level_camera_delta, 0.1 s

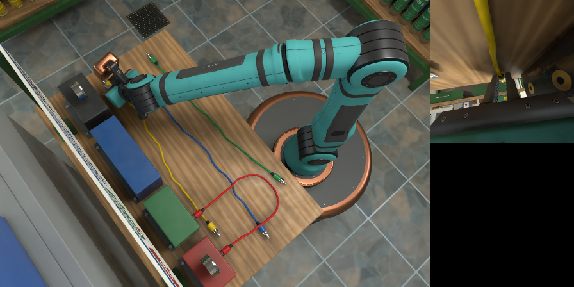R -247 973 516, -58 67 45, -61 0 -79, 15. Camera 990, 7 94 32, 100 -8 0

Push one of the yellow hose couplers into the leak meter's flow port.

R501496499500497500493
